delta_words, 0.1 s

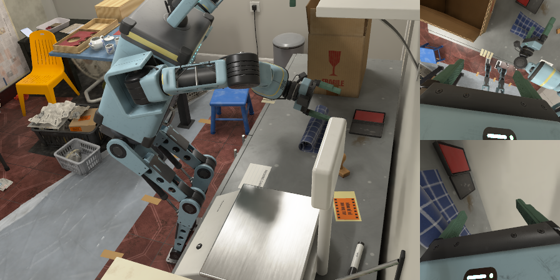R 330 802 1224, 88 26 -41, 23 -97 -11, 110. L 243 502 1483, 0 100 0, -24 0 -97, 110. Base. Camera 921, -7 59 80, 99 12 0

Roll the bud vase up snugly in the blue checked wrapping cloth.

R left 27 down 1 away 12 tipaway 0 L right 0 B500500500
